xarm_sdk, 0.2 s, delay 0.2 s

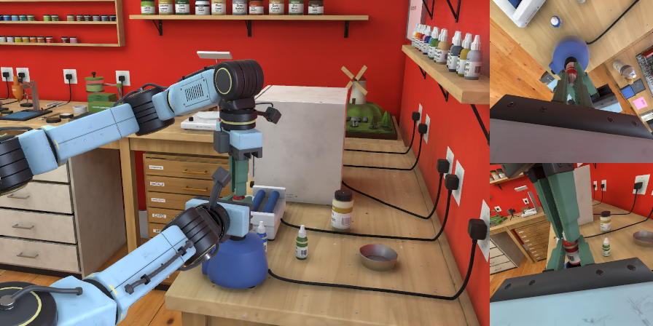R 454 353 1022, 14 98 -10, 99 -14 1, 24. L 453 349 1052, -1 0 -100, 61 -79 -1, 14. Camera 657 -485 1376, -21 93 -30, 97 22 0
right.set_servo_cartesian([454.3, 352.5, 1021.7, 176.1, -84.3, 85.6])
right.set_gripper_position(182)
left.set_servo_cartesian([452.6, 349.2, 1052.1, -179.6, 0.2, 37.4])
left.set_gripper_position(108)

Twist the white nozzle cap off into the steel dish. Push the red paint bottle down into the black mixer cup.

right.set_servo_cartesian([454.0, 353.5, 1022.0, 176.5, -84.2, 85.1])
right.set_gripper_position(0)
left.set_servo_cartesian([452.8, 348.5, 1052.9, -179.7, -0.2, 88.5])
left.set_gripper_position(0)
